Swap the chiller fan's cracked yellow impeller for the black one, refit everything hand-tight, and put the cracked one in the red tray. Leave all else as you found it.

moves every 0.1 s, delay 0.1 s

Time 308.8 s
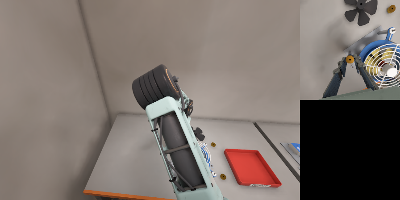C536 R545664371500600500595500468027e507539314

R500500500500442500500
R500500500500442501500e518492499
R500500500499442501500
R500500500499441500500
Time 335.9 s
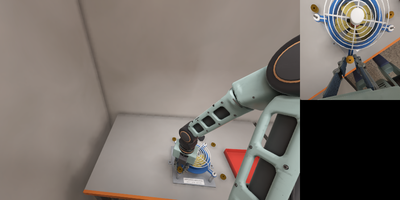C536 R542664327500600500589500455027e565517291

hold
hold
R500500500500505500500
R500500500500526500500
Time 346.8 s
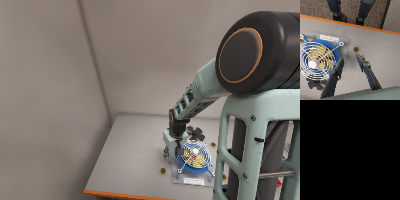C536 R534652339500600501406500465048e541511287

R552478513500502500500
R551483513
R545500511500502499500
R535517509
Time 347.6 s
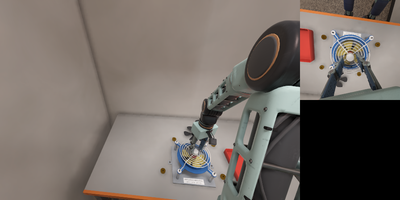C536 R566651348500600500405500469048e553515292

R500506500
hold
hold
R500500500500500500476
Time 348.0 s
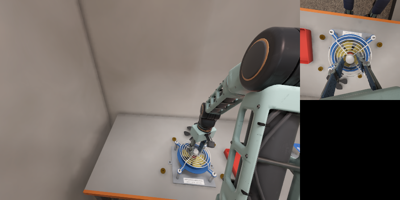C536 R565654348500600500405500469048e554516294

hold
hold
hold
hold
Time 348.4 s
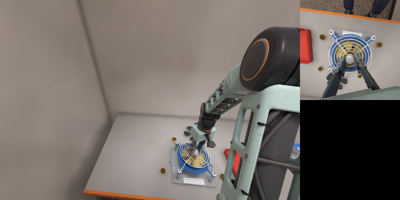C536 R565654348500600500405500469031e554516294

hold
R500497500500500500493
R500484500
R499468500
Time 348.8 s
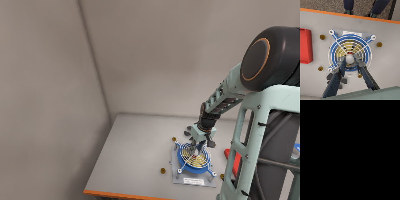C536 R565653347500600500405500469031e553516294

R495454505
R488450513
R474466528
R462489540
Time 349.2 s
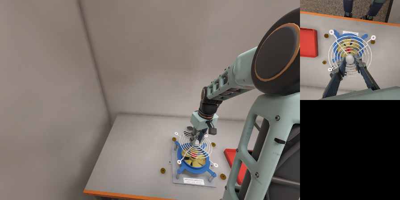C536 R562634352500600500405500469031e550511284

R457506546
R457512546
R456514545
R456514545
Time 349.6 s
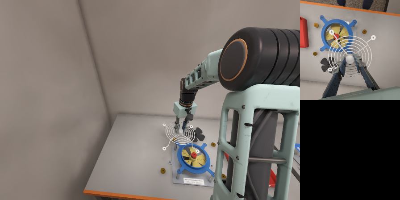C536 R543637370500600499405500469031e546516296

R457514546
R457514546
R457514545
R458516544
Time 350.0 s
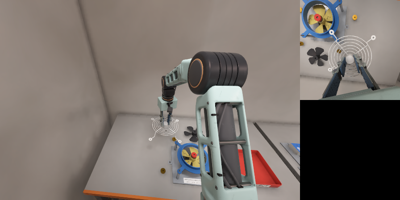C536 R524643389500600498405500469031e538528313

R461526541
R468537534
R480548522
R491552511
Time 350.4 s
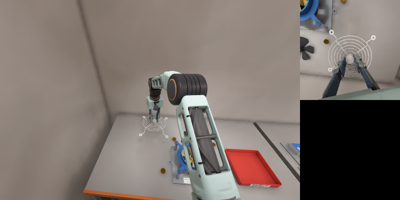C536 R508656405500600499405500469031e529547327

R498546504
R500535501
R501523499
R501513499
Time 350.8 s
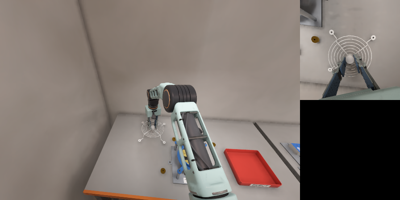C536 R507674407500600499405500469031e527559333

R500505500
R500501500
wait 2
R500500500500500500517
hold
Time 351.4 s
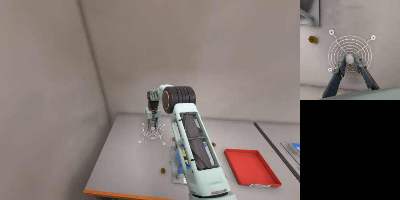C536 R507676407500600500405500469031e527561334

hold
hold
hold
hold
R500492499
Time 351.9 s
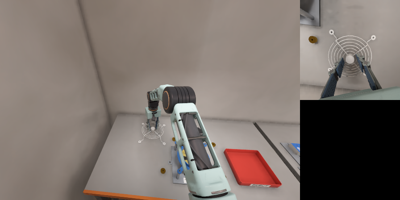C536 R507676407500600500405500469048e527561334

R501477499500501500500
R506466492500504500478
R515464479500506500500
R524470466500507500500
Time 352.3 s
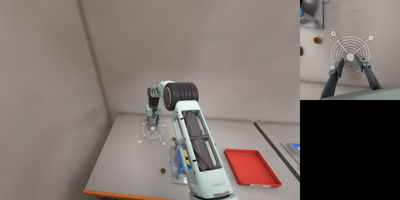C536 R508668405500600500404500472046e528555331

R531480456500508500500
R533489452499508500500
R533491452499508500500
R534491451499507500500
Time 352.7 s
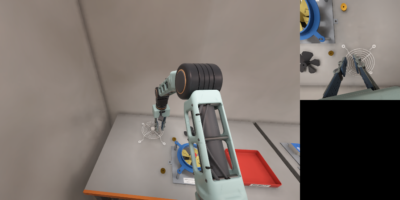C536 R520658388500600501402500483026e534535319

R534491450499507500500
R534491450499508500500
R533491451499508499500
R531498455498507499500
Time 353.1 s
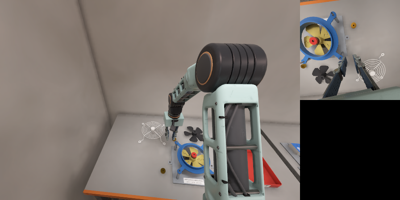C536 R535654367499600501400499494026e541522305

R529509458498507500500
R521519470499507500500
R510526485499505500500
R502525496499503500500
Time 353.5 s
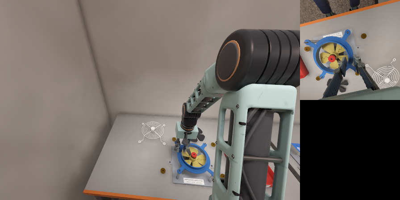C536 R547657350500600501400500505026e545517297

R500518500
R500510500
hold
hold
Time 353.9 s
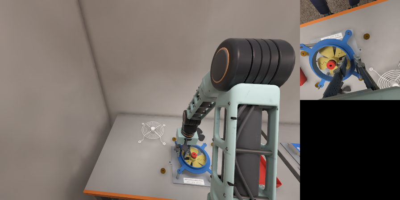C536 R548666349500600500400500508026e545521303

hold
R500500500500500500474
hold
hold
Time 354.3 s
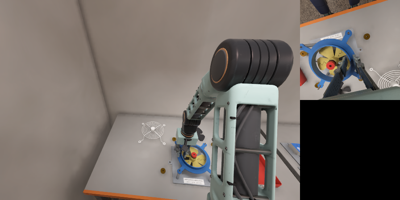C536 R548666349500600500400500508018e545521303

hold
hold
hold
R500497500
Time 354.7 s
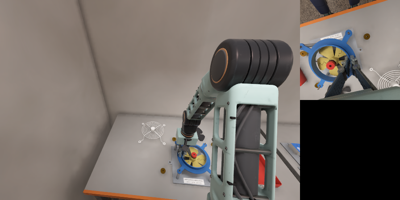C536 R548666349500600500400500508004e545521303

R500483500
R499467500
R497452500
R492446500
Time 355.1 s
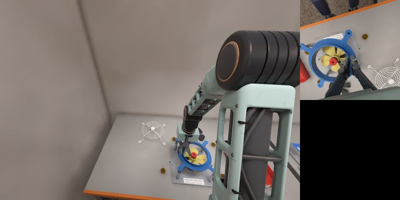C536 R548656349499600500400499508004e545517298

R474458501
R454479502
R443501504
R440515503
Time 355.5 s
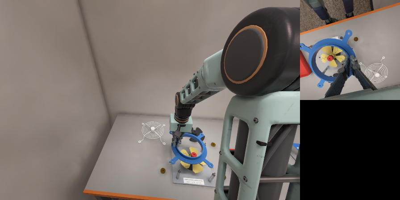C536 R534642349500600500400500508004e541511286

R440521502500500500500
R440521503
R439522502
R439522503
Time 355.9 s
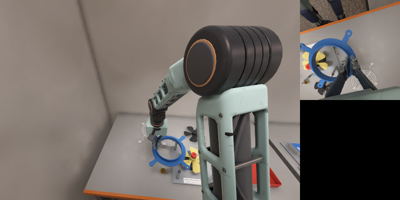C536 R507651350501600499400501508004e530515293

R441521503
R441521502
R442525502
R447529502
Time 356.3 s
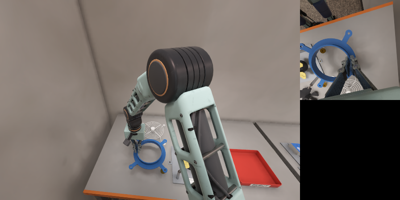C536 R481660350501600499400501508004e516524302

R459539502
R473546502
R487543501501500501500
R496534501
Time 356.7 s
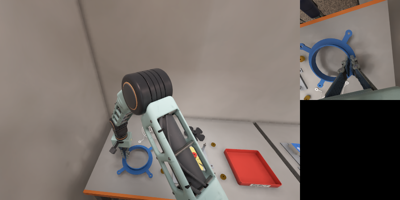C536 R465678350500600499400501508004e501537309

R501522500
R501513500
R501505500
hold
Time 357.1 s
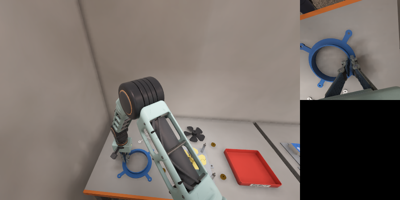C536 R465687350500600500400500508004e498544313

hold
R501501500500500500520
hold
hold
R500500500
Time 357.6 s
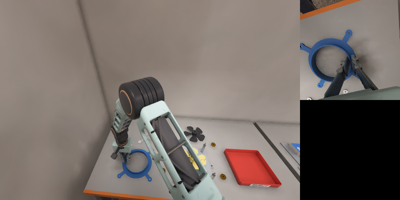C536 R465687350500600500400500508018e498545313

hold
hold
R500492500500503500500
R500478500500508500500
